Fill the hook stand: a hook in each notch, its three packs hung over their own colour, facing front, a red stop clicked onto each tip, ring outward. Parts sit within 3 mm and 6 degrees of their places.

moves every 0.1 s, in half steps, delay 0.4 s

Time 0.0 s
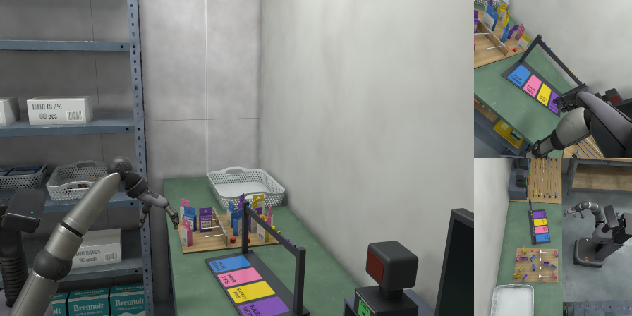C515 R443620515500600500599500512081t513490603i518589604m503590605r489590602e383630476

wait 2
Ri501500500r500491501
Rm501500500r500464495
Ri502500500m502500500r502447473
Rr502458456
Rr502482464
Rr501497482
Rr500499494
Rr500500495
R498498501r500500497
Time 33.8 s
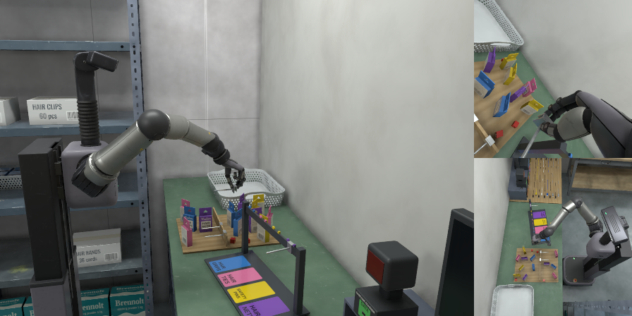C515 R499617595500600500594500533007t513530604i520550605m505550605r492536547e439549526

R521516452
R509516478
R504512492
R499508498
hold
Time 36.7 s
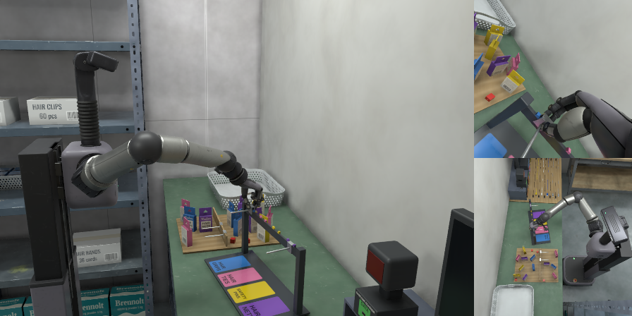C515 R513626568502600502592497540007t513530604i520550605m505550605r492536547e439560508

hold
hold
hold
Rt500506498i499497499m500497498
R497494503t500501500i500499500m500499500
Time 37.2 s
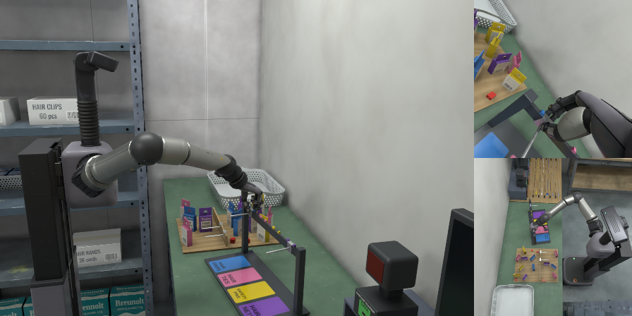C515 R513628567502600502592497540007t512530604i520550605m505550605r492536547e439561508

R497490503t500499500i500502500m500502500
R497480503t500498500i500503500m500503500e497502492
R493464509t500497500i500504500m500504500
R483450519
R460446553500504500500t500497500i500501500m500502500r500499503
R436454587498508501500r500499504
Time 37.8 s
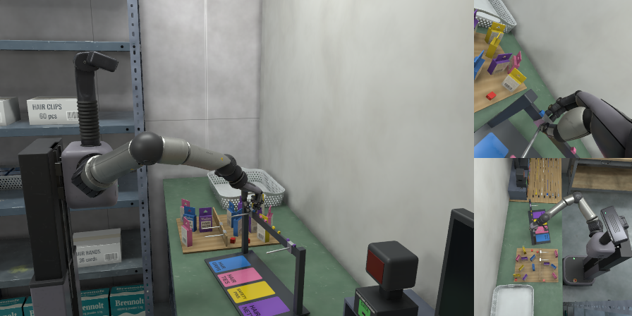C515 R513628568502600502592497540010t512529605i520551605m505551606r492536547e439561508

R415488613498512501500r500499504e499446568
R408528622499516503500t501499500r500499505e510456588
R412574617499516503500r500499504e523478600
R424608602499516503500i500501500r500499504e537500608
R440632581499516503500e547526602
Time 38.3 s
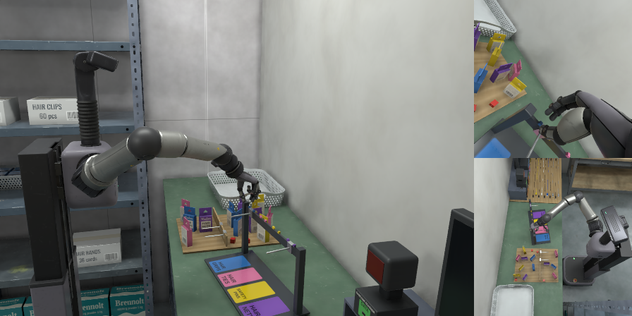C515 R508620574502600502592497538017t512525604i520554605m505555606r492535549e438556510

R454642561501514502500e552550592
R469636539501512502500e549562572
R480620522
R489590510
R493562505
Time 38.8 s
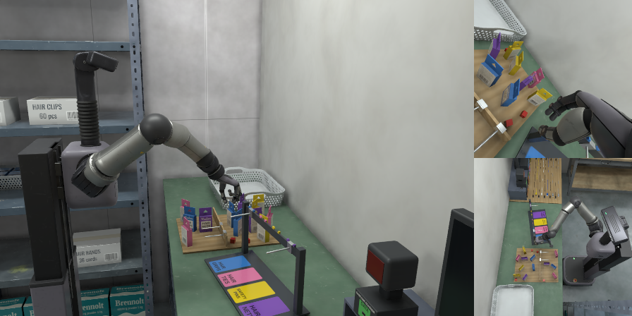C515 R493634596501600500596499528018t513524604i520555605m505555605r492534555e442552529

R497538503
R498522501
hold
R498504501
hold
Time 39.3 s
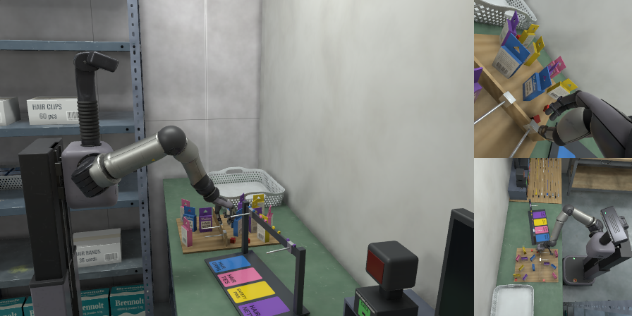C515 R489656601500600500597500523019t513524604i520555605m505555605r492534556e450563540

hold
hold
R498514501
R497530499500498500500
R497536499
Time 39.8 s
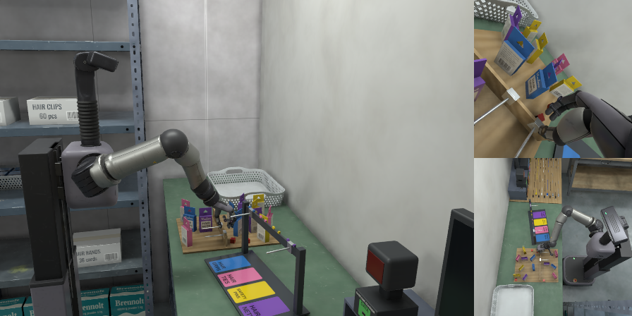C515 R489659601500600500597500523019t513524604i520555605m505555605r492534556e451565541

R498530501
R498518501
R498508501
hold
hold
hold
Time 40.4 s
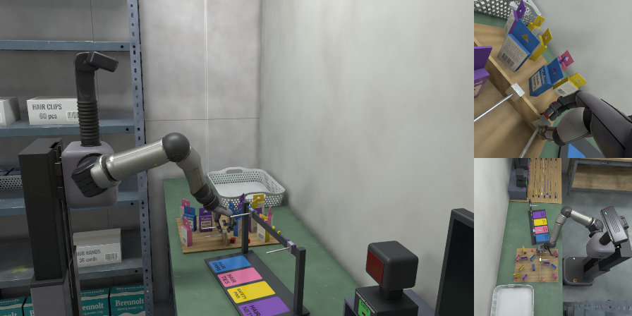C515 R488664601500600500597500524019t513524604i520555605m505555605r492534556e453569542

hold
Rt500504500i500496500m500495500
Rt500505500i500495500
Rt500505500i500495500m500494500
Rt500505500i500495500
Rt500505500i500499500m500499499
Rt500504498i500498499m500497498
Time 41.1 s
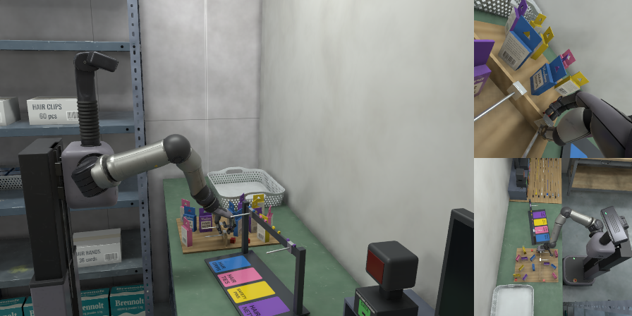C515 R488665600500600500597500524017t513525604i520554605m505554606r492534556e453569542

Rt501508496i499496498m500494497r500500498
Rt501512495i499493497m499492496
R498496501m499492497r500500497
R498484501m499493497
R498466501r500500498
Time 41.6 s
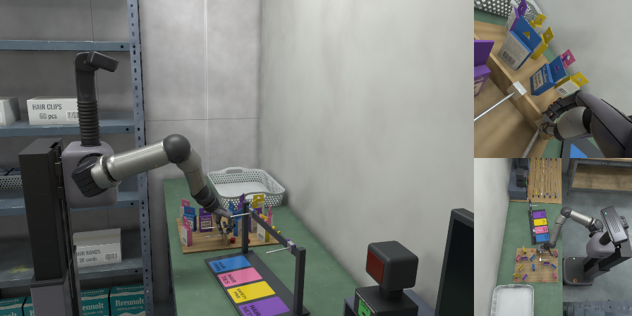C515 R489665600500600500597500524009t513529605i520551606m506551606r492534556e453569542

R498446501r500500498
R498426501
R501400496r500500498
R506374487500498500500
R515356471500496500500r500500498e448424438
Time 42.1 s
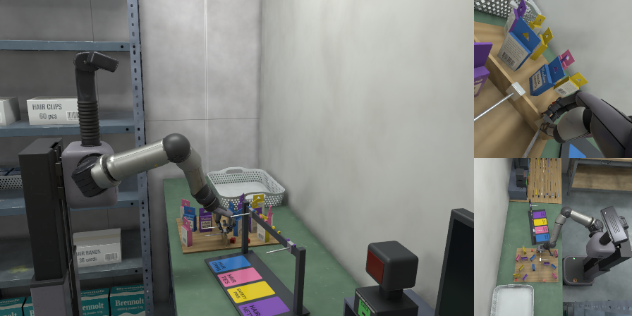C515 R489663600500600500597500524007t513530604i520549605m505549605r492534552e452566541

R524352455500492500500e444436422
R536360434500492500500e447456406
R549372417500490500500r500501499e451478399
R561390397500490500500
R569410384500488500500
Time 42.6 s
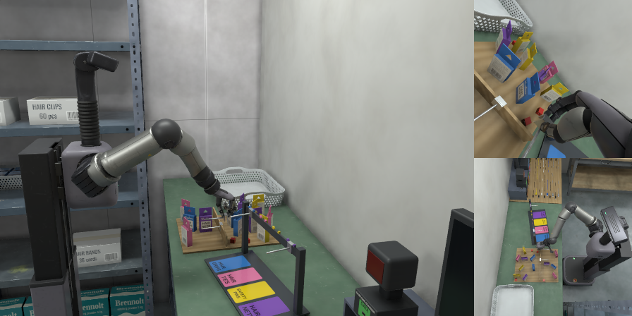C515 R490641598500600500597500525007t513530604i520549605m505549605r492534549e443552532

R575432373500488500500
R578454368500488500500i499495499m500494498r500501499e485546416
R580476367500490500500e493556428
R577496370498490501500e501558442
R567508386497492499500e505552460
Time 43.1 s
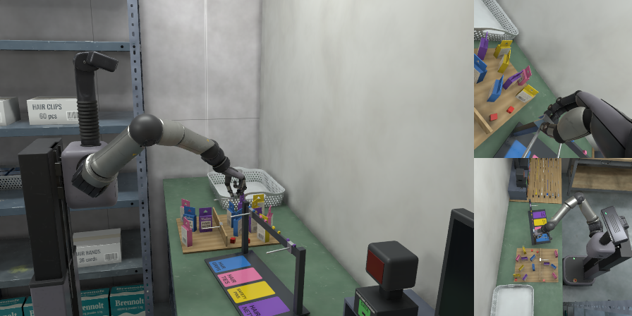C515 R501618579500600501595500531007t513530604i520549605m505549605r492535548e435552512

R557514405497494499500
R540518433
R524520460
R510518480
R504514492
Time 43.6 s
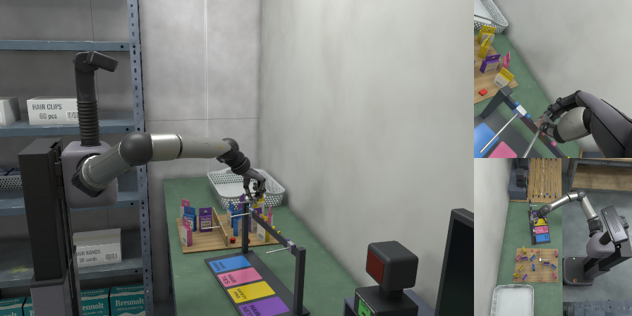C515 R517614554500600501593500538007t513530604i520549605m505549606r492536547e435562501

R499508498
hold
hold
R499500503
hold
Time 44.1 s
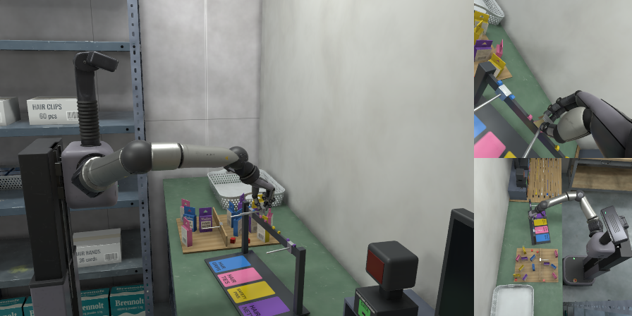C515 R521618546500600500592500539007t513530604i520549605m505549606r492536547e435565500

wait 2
R498504505501498497500
R496510506503498497500
R498516505
R497518503
R501518504
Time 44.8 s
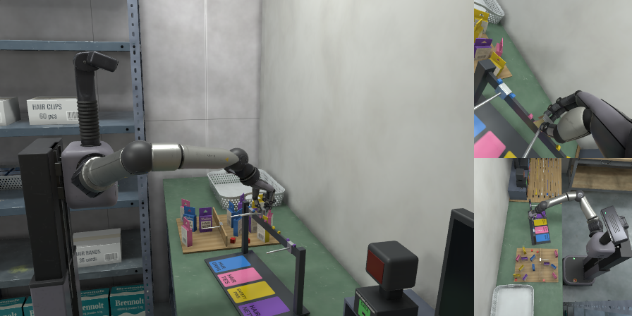C515 R521619546500600500592500539007t513530604i520549605m505549606r492536547e436565500

R504518505
R504520505
R501524504
R499526503
R496524501
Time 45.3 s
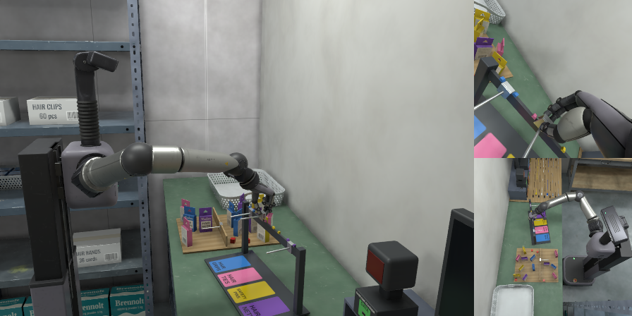C515 R521622547501600502592498539007t513530604i520549605m505549606r492536547e436566499

R496518501
R498512501
R498506501
hold
hold
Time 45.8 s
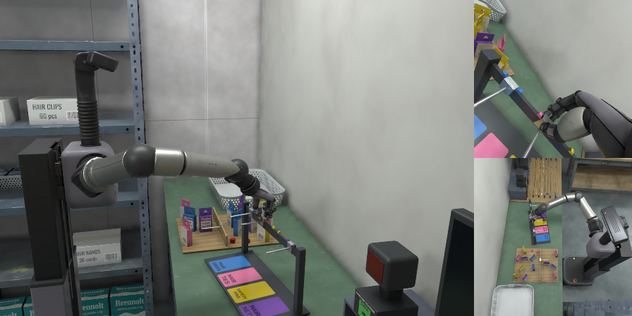C515 R522627547501600502592498539007t513530604i520549605m505549606r492536547e437567500

Rt501509497m500495498
R499496503t500503499i500498499m500498499
R499490503t500499500i500501500m500501500
R499482503t500498500i500503500m500502500
R497460503t500497500i500504500m500503500
R496440506t500497500i500504500m500504500
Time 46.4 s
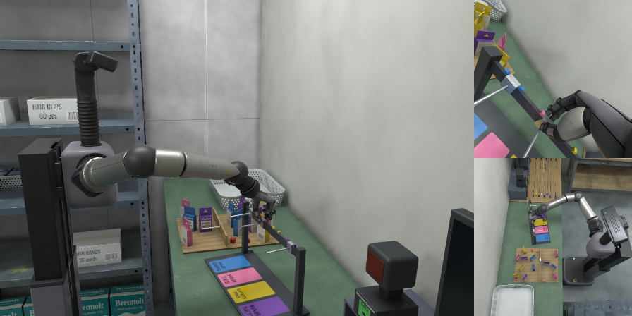C515 R522629547501600502592498539008t513529604i520549605m506549606r492536547e437568500

R485430524t500498500m500504500r500499502e489480500
R471436551r500499504
R451456588500504500500t500499500r500500505
R435478621500506500500r500499505
R424500642498510501500r500499504e506440564
